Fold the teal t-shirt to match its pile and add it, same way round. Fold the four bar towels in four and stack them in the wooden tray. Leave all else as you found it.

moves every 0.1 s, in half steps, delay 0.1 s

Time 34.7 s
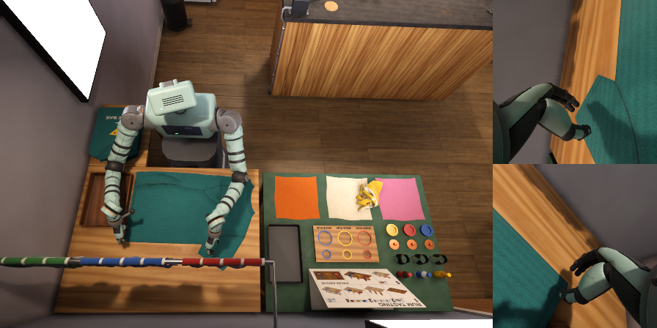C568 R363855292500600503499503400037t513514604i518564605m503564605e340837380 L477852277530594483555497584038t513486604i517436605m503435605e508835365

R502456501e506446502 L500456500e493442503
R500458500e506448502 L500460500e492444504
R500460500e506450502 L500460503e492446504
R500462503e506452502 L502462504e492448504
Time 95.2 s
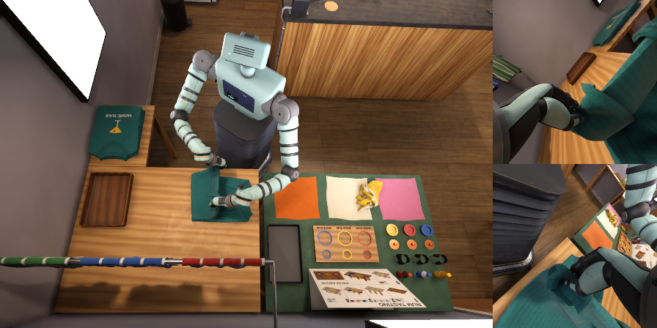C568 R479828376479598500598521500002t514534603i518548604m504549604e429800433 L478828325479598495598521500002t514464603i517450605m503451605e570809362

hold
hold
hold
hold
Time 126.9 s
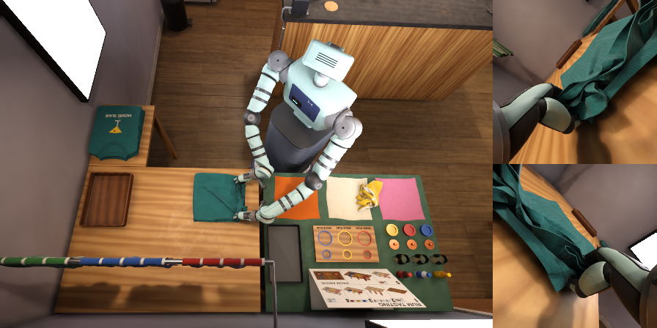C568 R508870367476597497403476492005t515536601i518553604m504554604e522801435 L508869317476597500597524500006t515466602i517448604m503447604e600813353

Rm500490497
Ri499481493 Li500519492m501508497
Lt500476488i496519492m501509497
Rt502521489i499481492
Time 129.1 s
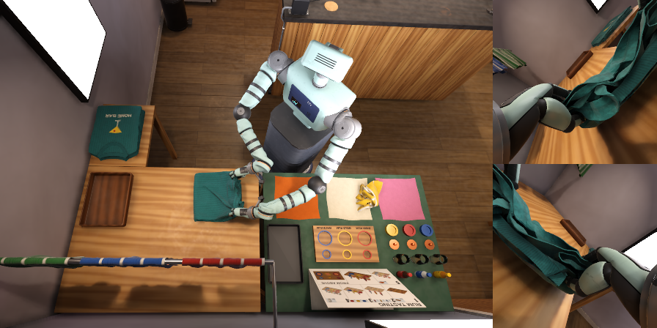C568 R501843367470595497405470492004t515536602i517552605m504553605e509790437 L501843317470595500595530500005t517467603i525451605m504449604e602808347

R488466504499500502500 L488462504
R490478503 L490476503
R496488502 L495486504
R499494504
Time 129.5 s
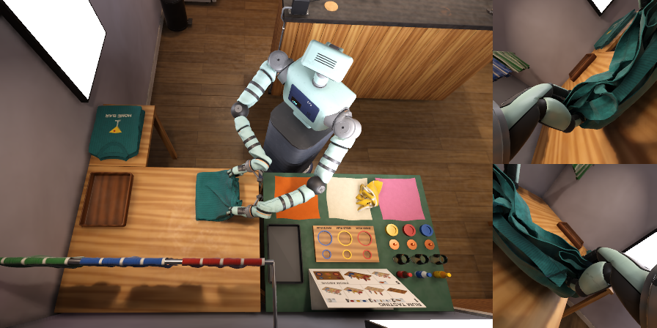C568 R499838367470595497405469492004t515536602i517552605m504553605e507788438 L499838317470595500595530500005t517467603i525451605m504449604e601806346

hold
R502496504
hold
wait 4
R495482504 L495482504499500502500
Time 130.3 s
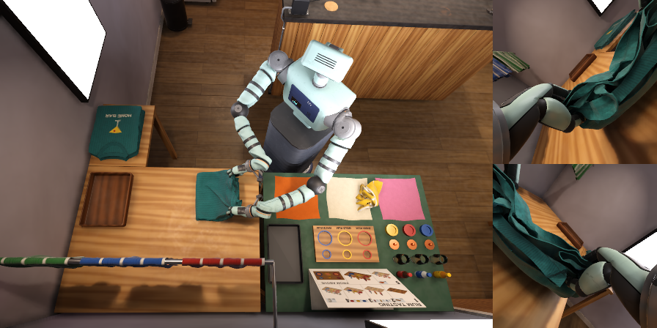C568 R499838367469595497405469492004t515536602i517552605m504553605e507788438 L499838318469595500595531500005t517467603i525451605m504449604e601806346

R488466504500500503500 L488466504
R482452504 L482450504499500502500
R478440507500500503500e481470506 L479438505500500503500
R478434507e479464505 L481434506500500503500
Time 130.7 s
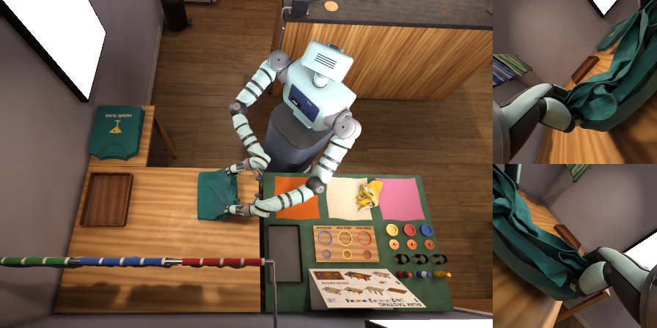C568 R496830367468595497406468492004t515536602i517552605m504553605e505786439 L496830318468595500595532500005t517467603i525451605m504449604e599803345

R480434508500500503500e481464506 L485432507499500504500
R484434508499500504500 L491434509
R487434508 L496434509500500503500
R489434512502496501500 L501432513502496501500
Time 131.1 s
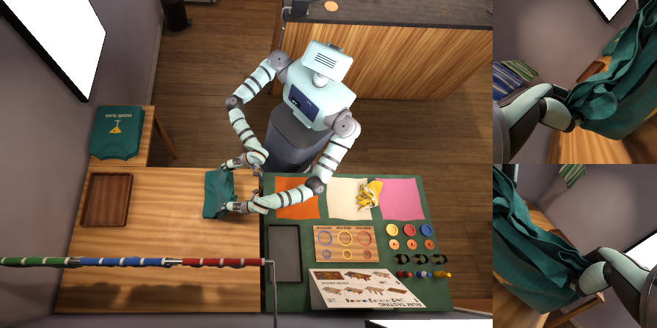C568 R491816368466594497406466492004t515536602i517552605m504553605e500778440 L492816319466594500594534500005t517467603i525451605m504449604e596798343

R491432516503492500500 L507430515503492500500
R493428520503492500500 L512428521503492500500
R494428525504490498500 L518428527503490500500
R494430530504490498500e474440526 L523430533504490498500
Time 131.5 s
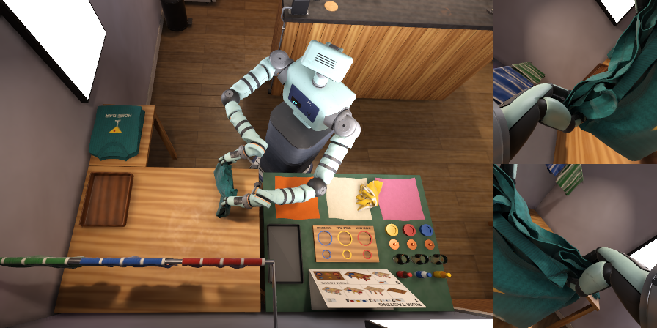C568 R489800372467594497407467485004t515536602i517552605m503553605e494769445 L495800323467594500594533507005t517467603i525451605m504449604e598792339

R494436533504490498500e475424529 L525436537504490498500
R496448534504490498500e479436529 L524448539504490498500
R496460534504490498500e481460533 L522462538504490498500
R496472534506490499500e482484532 L521472539504490498500
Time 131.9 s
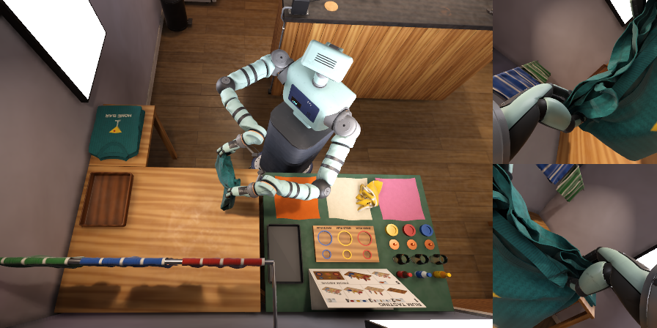C568 R488790377468595497408469477004t515536602i517553605m503553605e490757450 L499790329468595500594532515005t516467603i525451605m504449604e600790337

R496482534506488499500 L520482541504488498500
R496488534506488499500 L519488543504488498500
R495486535506488499500 L519484546507488497500t501473486
R495488538506488499500 L520486548507488497500
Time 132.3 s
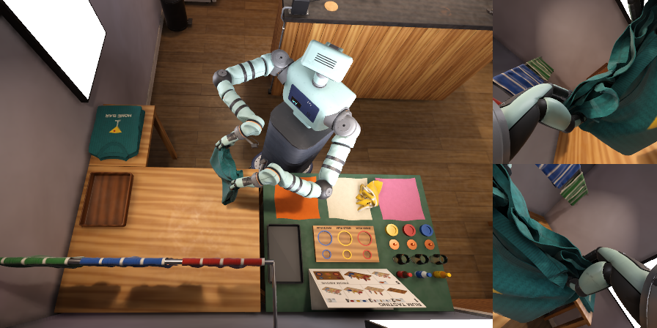C568 R487786384469595498410470468004t516536602i517553605m503552605e486754458 L504786338469595500592530524005t516467603i525451605m504449604e602789336

R497486539504488498500 L521486549504488498500
R497486539507488497500 L520486551504488498500m500510496
R495488541507486497500 L521488554507488497500
R497490542506486499500m500490496 L518490557507488497500
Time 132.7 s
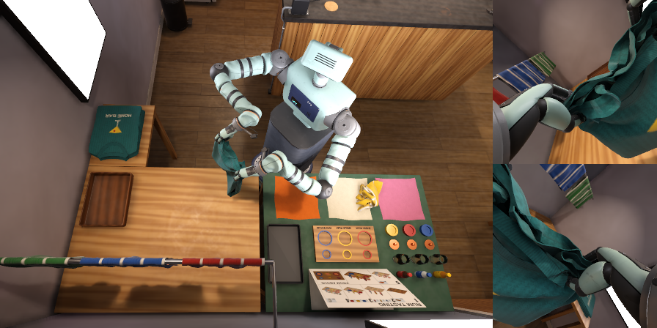C568 R485784393471596499413473458004t516536602i517553605m503552605e482754467 L508784349471596501590527535005t515467603i525451605m504448605e601788335

R497490542506488499500 L519490560504488498500i492517492
R496490544506488499500 L520490561504488498500
R496492547506488499500 L522490562507488497500i493518492
R498492548506488499500m501490495 L521490567507488497500i495519491
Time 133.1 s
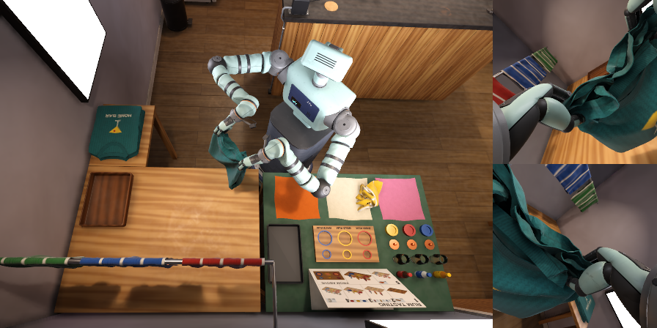C568 R484783402472596499418476448004t516536602i517553605m503552605e479754478 L512783362472596501586524544005t513466603i521450605m504448605e598785336

R498492548504488498500 L520490568504486498500i497520491e466480513
R499492550505488496500e496512558 L520492568504486498500t504473486i497520491
R497492552507488497500e498512558 L520492573507488497500
R497494552506488499500t500523488e501516557 L520492575507488497500
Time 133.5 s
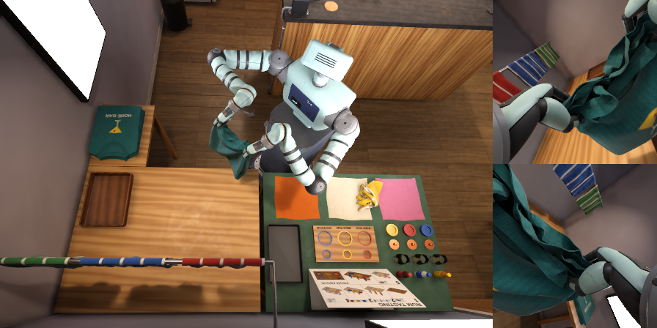C568 R483781413473596500423479440004t517536602i517553605m503552605e478756490 L516782377473596502582522553004t511467603i517451605m503449605e591781338

R500494552506486499500e504514560 L522492577507488497500i499520490m500511495
R499496553506486499500e508510565 L523494578507486497500t505472485
R498494555506488499500e511502567 L524494581507486497500e457402526
R501494557507488497500e516498570 L523494582506488499500e462372537
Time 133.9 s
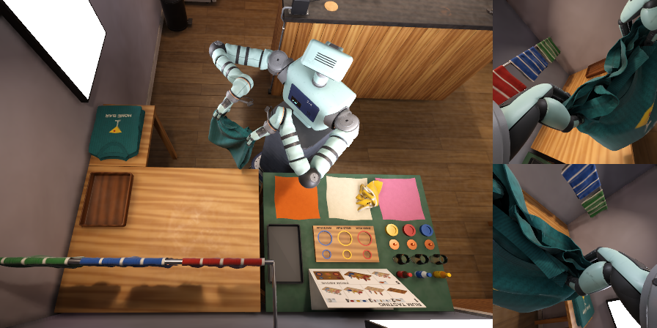C568 R482781424474597501430482431003t517536602i517553605m503552605e479758504 L520781394474597504577518562004t511467603i518451605m502449605e582768342

R501496557507488497500 L522494579506488499500e465380546
R499496546506490499500 L520494565505488496500e469408551
R501496533503494500500 L515496548504492498500e480434545
R502494514 L508494523e494462523
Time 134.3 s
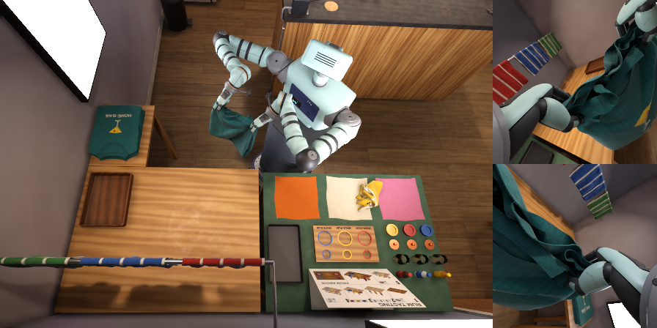C568 R482780437475597503435485425003t518536602i517553605m503551605e484756522 L524781411475597504571515569004t511467603i518451605m502449605e573739354

R504498501 L507498505503500500500e499492504
Le500502500
hold
R503498502500498500500
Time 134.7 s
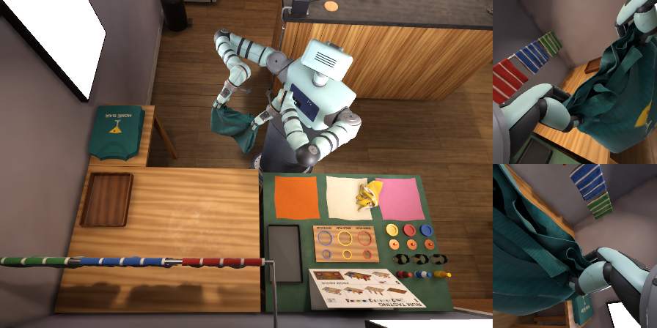C568 R482781437475597503435486425003t518536602i517553605m503551605e484756522 L524781411476597505571514569004t511467603i518451605m502449605e573737355

hold
R503496502
L503496500
hold
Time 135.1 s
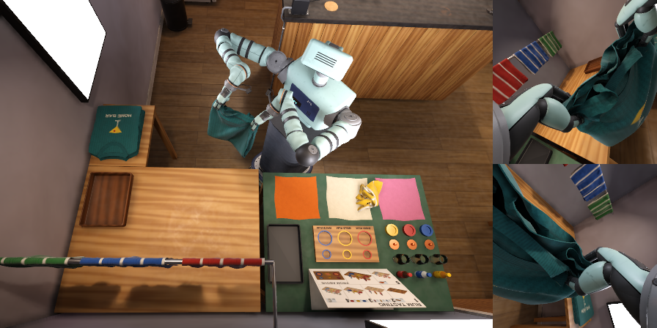C568 R482781437475597503436486424003t518536602i517553605m503551605e485756523 L524781412476597505571514569004t511467603i518451605m502449605e573737355

hold
hold
hold
hold
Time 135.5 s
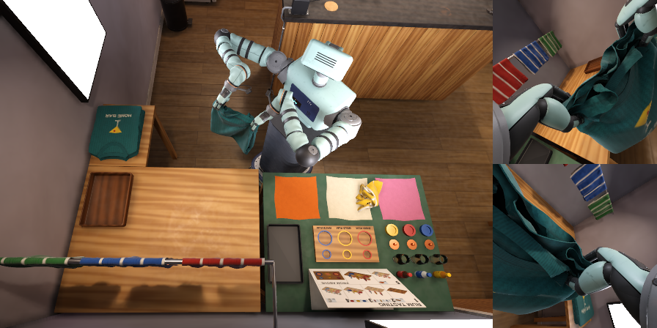C568 R482781437475597503436486424003t518536602i517553605m503551605e485756523 L524781412476597505571514569004t511467603i518451605m502449605e573737355

hold
hold
hold
hold
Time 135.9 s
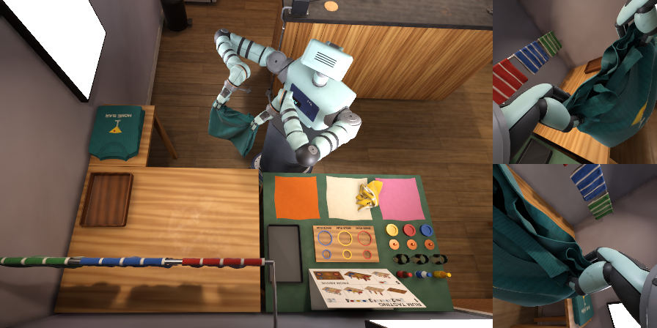C568 R482781437475597503436486424003t518536602i517553605m503551605e485756523 L524781412476597505571514569004t511467603i518451605m502449605e573737355

hold
hold
hold
hold
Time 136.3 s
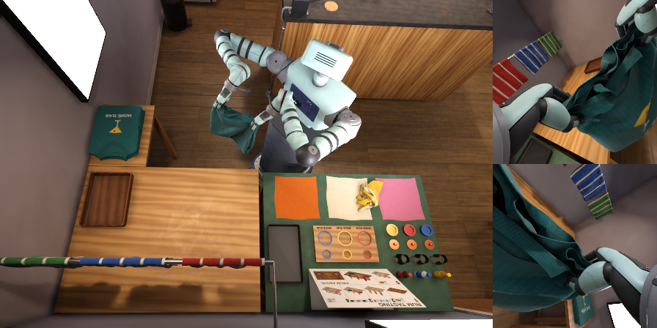C568 R482781437475597503436486424003t518536602i517553605m503551605e485756523 L524781412476597505571514569004t511467603i518451605m502449605e573737355

hold
hold
hold
hold
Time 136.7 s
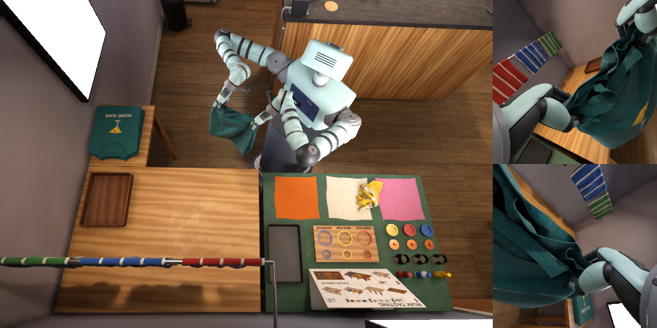C568 R482781437475597503436486424003t518536602i517553605m503551605e485756523 L524781412476597505571514569004t511467603i518451605m502449605e573737355

hold
hold
hold
hold
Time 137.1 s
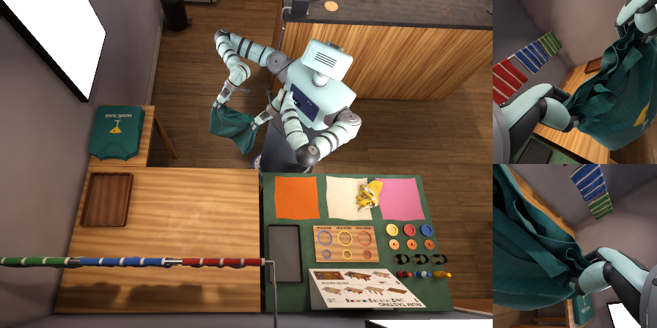C568 R482781437475597503436486424003t518536602i517553605m503551605e485756523 L524781412476597505571514569004t511467603i518451605m502449605e573737355

hold
hold
hold
hold
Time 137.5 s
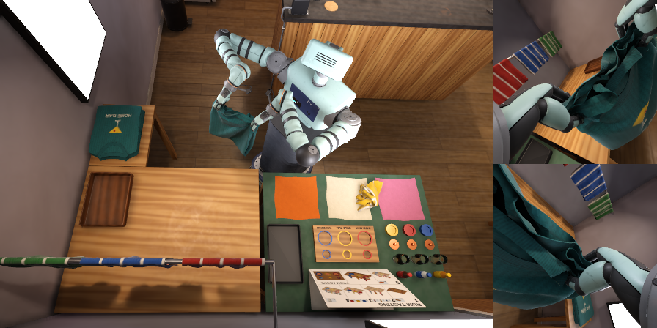C568 R482781437475597503436486424003t518536602i517553605m503551605e485756523 L524781412476597505571514569004t511467603i518451605m502449605e573737355

hold
R499500494498500503500 L498500496498500503500
R493504490494500505500 L491504491494500505500
R484508484490500510500 L486510485490500510500
R479512481486500512500 L481512479488500514500
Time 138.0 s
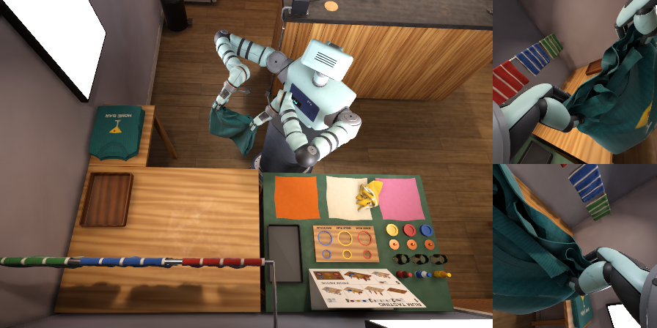C568 R480782435473596499436482425003t518536602i517553605m503551605e484758523 L522782410473596502570518569004t511467603i518451605m502449605e573738355

R478514479485500514500 L479514478485500514500
R478514479485500514500e502522501 L479514478485500514500e493532495
R479514478485500514500e500540500 L481514479487500515500
R481512479485500514500i500478491e501552496 L481514479487500515500
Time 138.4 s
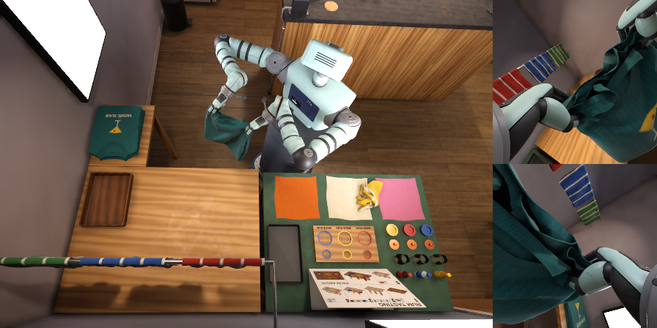C568 R474786430463592489439468428003t518537602i517553605m503551605e484764523 L517786405463593492568532566004t511466603i518451605m502449605e572743354

R484510484487500511500 L484510481489500512500
R489508487491500509500 L491508489494500508500
L496502495497500505500
hold
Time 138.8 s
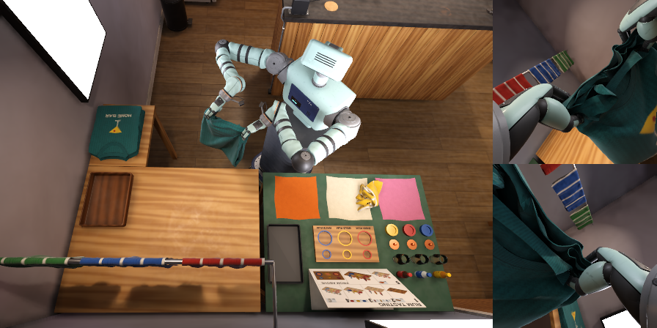C568 R470788427457589482441458431002t516537602i513553605m503551605e485772522 L513788402457589486565541564004t511466603i518451605m502449605e571749353

hold
hold
hold
hold
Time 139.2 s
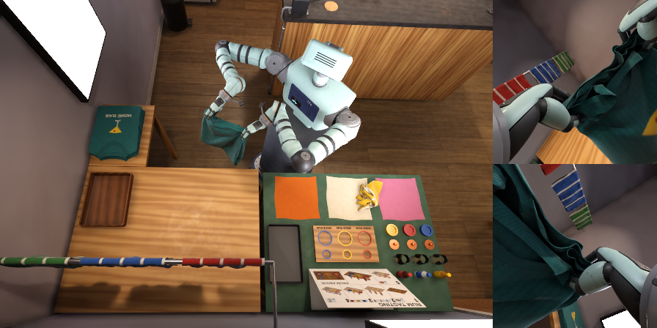C568 R470788427457589482442458431002t516537602i513553605m503551605e485773522 L512788402456589486565542563004t511466603i518451605m502449605e571749353

R502496497 L505496496
R503496495
L507498497
L506498499
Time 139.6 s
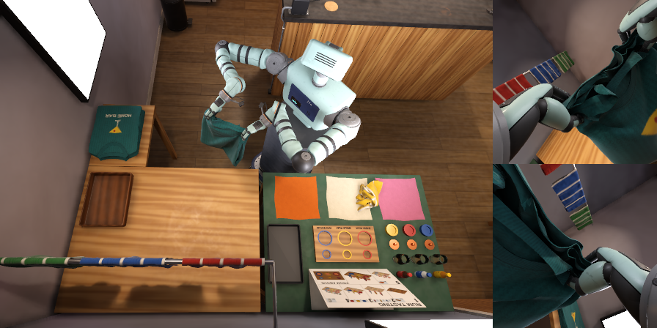C568 R470788426457589482441458431002t516537602i513553605m503551605e484773521 L513788401456589486565542563004t511466603i518451605m502449605e572749352

hold
hold
hold
Re503542490
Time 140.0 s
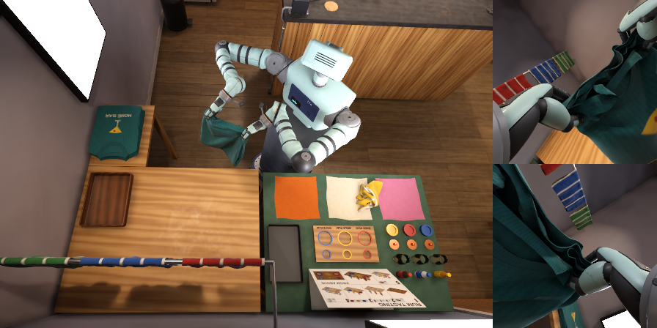C568 R470788426457589482441458431002t516537602i513553605m503551605e484773521 L513788401456589486565542563004t511466603i518451605m502449605e572749352

Re509586477
Re515604464
Re522606455
Re531606443
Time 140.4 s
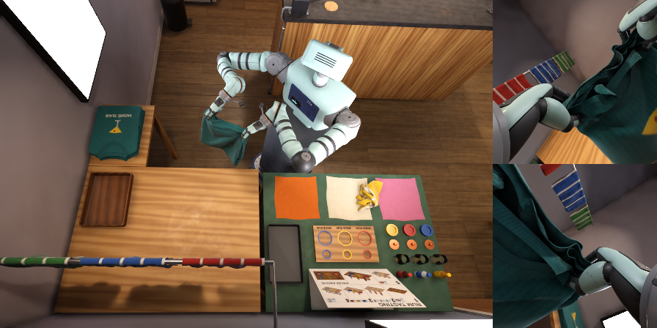C568 R470788426458589482442458431002t516537602i513553605m503551605e486788517 L513788401456589486565542563004t511466603i518451605m502449605e572749352

Re539602435
Re546594425 L504496501499500502500
Re553584418
Re559574410
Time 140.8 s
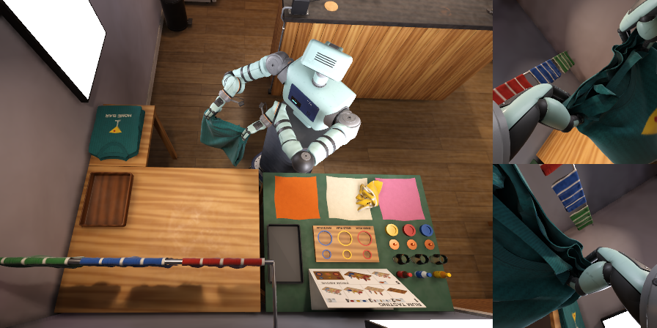C568 R470788426458589482442458431002t516537602i513553605m503551605e495810503 L513788401456589486565542563004t511466603i518451605m502449605e572749352

Re564562406
Re567548403
Re550528425
hold
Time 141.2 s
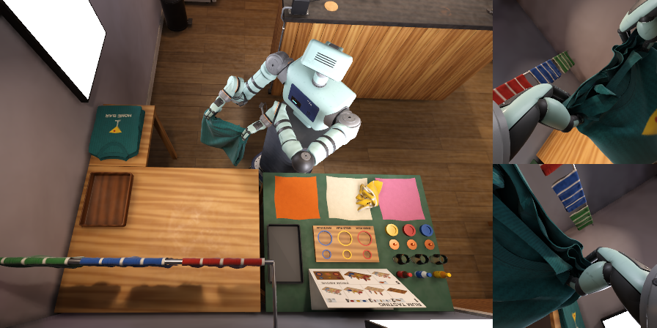C568 R470788426458589482442458431002t516537602i513553605m503551605e509824483 L513788401456589486565542563004t511466603i518451605m502449605e571749353

hold
hold
hold
hold
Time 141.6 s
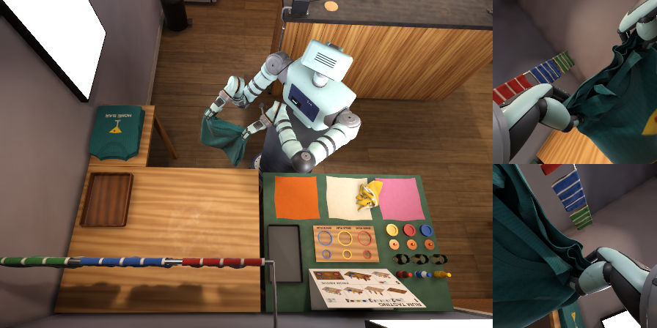C568 R470788426457589482442458431002t516537602i513553605m503551605e512825479 L513788401456589486565542563004t511466603i518451605m502449605e571749353

hold
hold
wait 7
B500496501
B501491503
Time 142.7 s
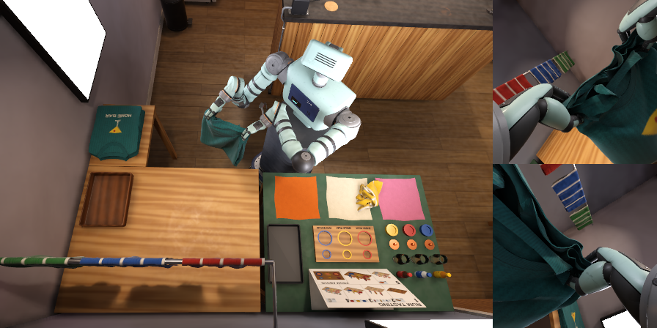C568 R470788426457589482442458431002t516537602i513553605m503551605e511825479 L513788401456589486565542563004t511466603i518451605m502449605e571749353

B501486505
B501481506
B502476508
B503471509
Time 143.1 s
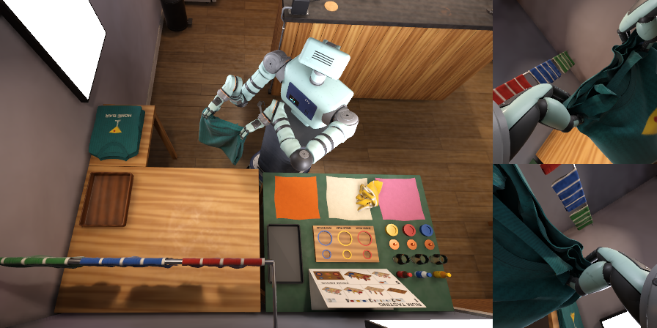C568 R467788428457589482442458430002t516537602i513553605m503551605e507825482 L510788404456589485564542564004t511466603i518451605m502449605e569749356

B503466511
B503462512
B504458514
B504454515
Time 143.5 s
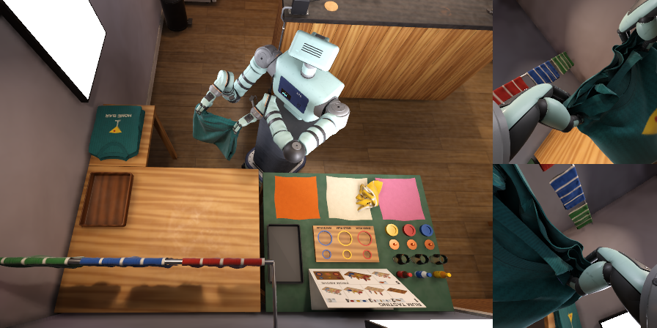C568 R457788434458589480445458428002t516537602i513553605m503551605e496825489 L501788411457589484562542566004t511466603i518451605m502449605e562749366

B504449516
B505446517
B506443519
B506439520
